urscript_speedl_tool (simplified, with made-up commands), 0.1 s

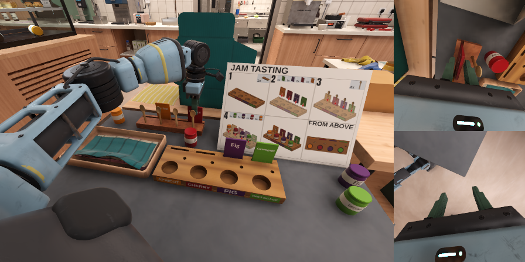R 386 253 -140, 1 100 1, 90 -1 43, 60. L -5 331 562, -1 100 0, -20 -1 -98, 22. Base. Head 40 38. Camera 418, 0 62 79, 100 0 0

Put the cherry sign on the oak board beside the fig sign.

right: speedl(in_tool([0.000, 0.000, 0.000, 0.00, 0.00, 0.00]), a=5)
right: rq_move(116)
left: speedl(in_tool([0.001, 0.008, 0.004, 0.00, 0.00, 0.00]), a=5)
left: rq_move(254)
set_base([0.000, 0.000, 0.00])
set_head([0.00, 0.00])
